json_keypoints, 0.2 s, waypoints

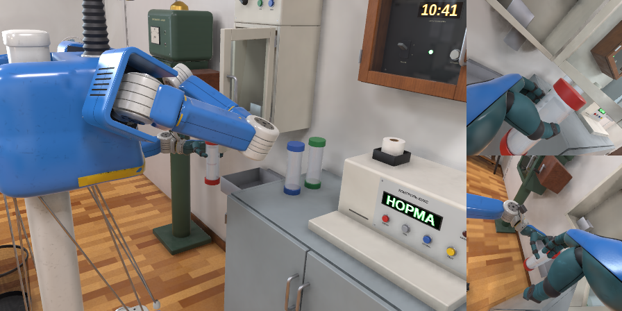R 350 100 1004, -1 0 -100, 73 69 -1, 75, tips 15 2 124, 21 91 125, 4 92 126. L 479 161 883, 3 -100 -8, -100 -4 3, 46, tips 15 -16 124, 21 -77 125, 4 -78 125. Base. Camera -177 -1089 1399, 48 80 -35, 86 -50 3
{"right": {"points": [350.7, 100.0, 1124.4, 315.7, 67.0, 1004.7, 384.5, 132.1, 1004.1], "thumb": [15.3, 1.8, 124.5], "index": [21.4, 91.3, 125.2], "middle": [3.6, 91.7, 125.6]}, "left": {"points": [474.5, 280.4, 892.7, 445.7, 159.7, 883.8, 511.5, 162.1, 881.9], "thumb": [14.6, -16.4, 124.3], "index": [21.0, -77.1, 125.3], "middle": [3.7, -77.5, 125.3]}, "base": [0.0, 0.0, 0.000]}

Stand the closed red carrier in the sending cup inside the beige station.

{"right": {"points": [350.5, 99.8, 1124.5, 315.6, 66.9, 1004.8, 384.3, 131.9, 1004.2], "thumb": [15.4, 1.3, 124.5], "index": [21.3, 91.4, 125.2], "middle": [3.6, 91.6, 125.6]}, "left": {"points": [488.5, 289.8, 928.2, 489.2, 167.5, 917.7, 539.3, 178.7, 916.5], "thumb": [17.3, -47.1, 116.3], "index": [20.5, -57.1, 121.2], "middle": [4.1, -64.9, 122.2]}, "base": [0.1, 0.0, 0.000]}
